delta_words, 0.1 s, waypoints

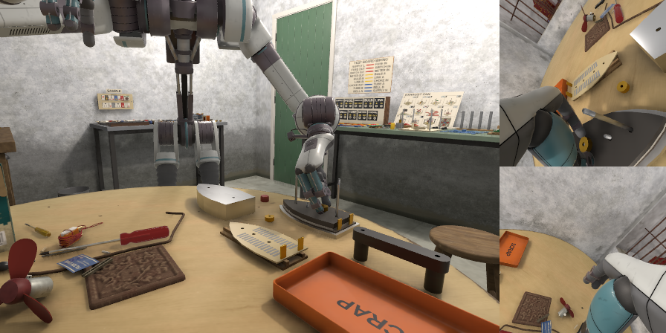R -309 -132 563, 0 100 0, 25 0 -97, 119, tips 21 -14 152, 30 130 154, 6 130 155. L 179 237 682, 31 93 -17, 52 -2 85, 15, tips 21 -33 153, 23 -82 154, 9 -56 79. Base. Camera 291, 0 21 98, 100 0 0

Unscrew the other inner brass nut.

R left 1 near 1 tipaway 0 L right 2 down 1 near 1 tipaway 1 cw 38 tipleft 1 close 1t500500500i500500500m500502511 B500500500
